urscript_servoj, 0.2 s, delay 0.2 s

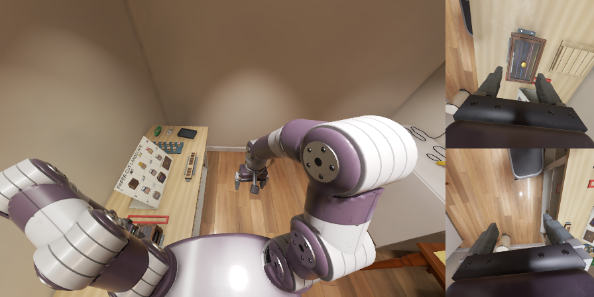R joints -12 3 9 130 0 37 12, 322 -135 427, 0 0 -100, 0 100 0, 94. L joints 54 16 46 117 -41 0 -18, 201 382 240, 0 1 -100, 10 100 1, 70. Torso joints 914. Base. Camera 21 -3 990, 68 -4 -73, -6 -100 0
servoj([-0.2009, 0.0476, 0.1652, 2.2751, 0.0000, 0.6544, 0.2008]) # right
rq_move(0) # right
servoj([0.9375, 0.2706, 0.8114, 2.0493, -0.7196, 0.0057, -0.3140]) # left
rq_move(66) # left
set_torso([0.914])
set_base([0.000, 0.000, 0.0000])

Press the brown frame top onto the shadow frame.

halt
